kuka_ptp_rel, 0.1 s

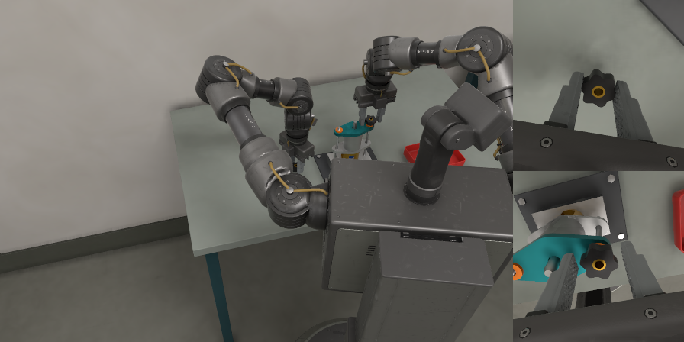R joints 126 -14 -127 78 -50 43 -14, 530 49 194, 0 0 -100, 34 -94 0, 45. L joints 108 37 -121 121 -65 2 126, 451 267 48, 0 0 -100, -70 -72 0, 31. Torso joints 683. Base. Camera -578 223 1172, 66 11 -74, 12 -99 -4

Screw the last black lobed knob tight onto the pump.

R: PTP_REL {A1 -0.06, A2 0.04, A3 0.13, A4 0.00, A5 -0.15, A6 -0.05, A7 -0.11}
R: GRIP(23.5)
L: GRIP(22.0)
